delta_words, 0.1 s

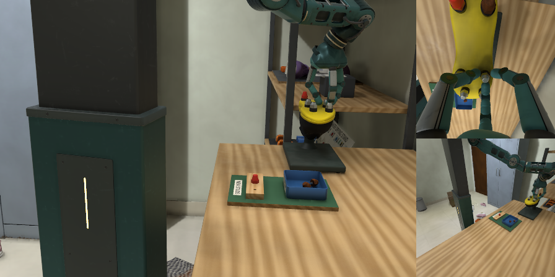R 336 202 1215, 4 100 2, 87 -3 -49, 23, tips 0 -20 153, 17 10 153, -17 10 152. Base. Camera 1207, 0 25 97, 100 -1 0

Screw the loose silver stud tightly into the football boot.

R left 1 tipaway 0 close 1t500501499i499500499m500500500 B500500500
